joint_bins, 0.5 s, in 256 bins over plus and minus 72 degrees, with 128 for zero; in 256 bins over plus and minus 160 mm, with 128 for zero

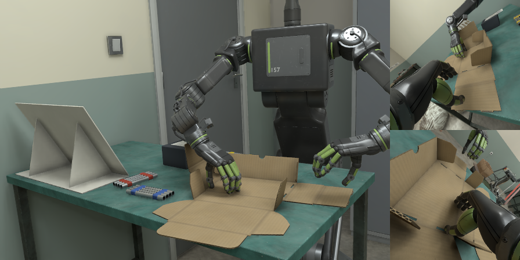R joints 57 20 -59 55 88 -66 -64, 560 -78 15, 0 2 -100, 11 99 2, 64, tips 17 8 124, 20 93 125, 5 82 124, -12 82 122, -27 84 109. L joints 38 39 -30 67 106 -72 -73, 527 222 64, 5 -40 -92, -31 87 -40, 60, tips 15 -9 124, 21 -84 125, 4 -85 126, -12 -85 121, -27 -83 111. Torso joints 422. Base. Camera 1549 375 399, -86 -47 -19, -46 88 -6

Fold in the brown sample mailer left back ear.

128 128 128 128 128 128 128 132 128 128 128 128 128 128 128 128 128 128 128 128 128 128 128 123 130 129 120 138 121 110 161 128 128 128 128 128 128 128 128 128 128 128 128 128 128 128 128 128 128 128
